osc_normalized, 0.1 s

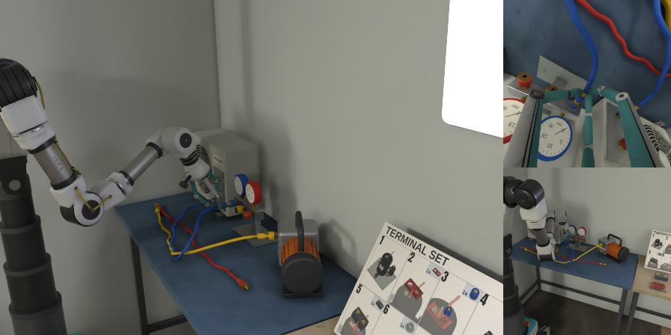R 616 -152 114, 45 4 -89, 3 100 6, 7, tips 0 -17 197, 8 -2 201, 3 2 197. Base. Camera -145 -1714 815, 47 82 -31, 86 -51 -4

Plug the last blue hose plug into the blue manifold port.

[0.004, 0.001, -0.003, 0.000, 0.000, 0.000, 0.38, 0.000, 0.000, 0.000, 0.000, 0.000, 0.000, 0.000, 0.000, 0.000, 0.000, 0.000, 0.000]
